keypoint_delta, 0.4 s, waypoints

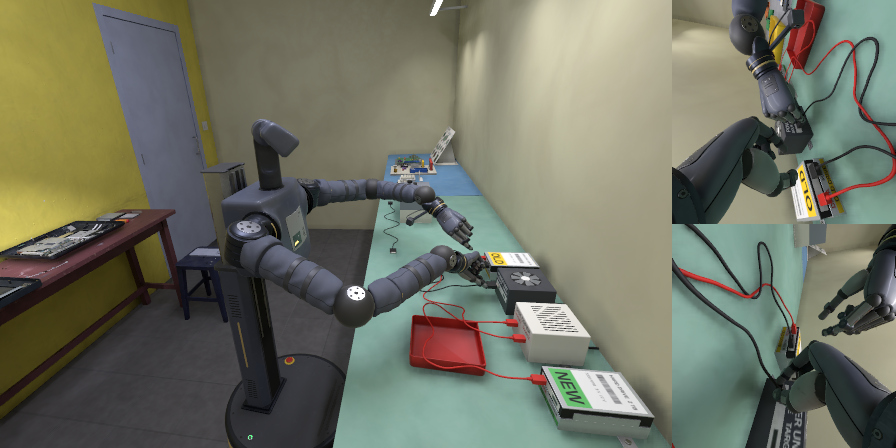R 419 578 896, 71 69 -12, 25 -10 96, 2, tips 13 33 125, 17 54 126, 6 46 62, -10 43 55, -22 42 51. L 410 507 1018, 68 72 -13, 7 11 99, 17, tips 15 -25 124, 15 -69 126, 6 -43 74, -10 -40 66, -21 -39 59. Base. Camera 627, -2 37 93, 100 6 0

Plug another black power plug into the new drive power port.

R505500495503500507501501498t505532485i505469483m500500500r500500500l501500501 L500501499501499506501498497i500500500m500500500r500500500l499500500 B500500500
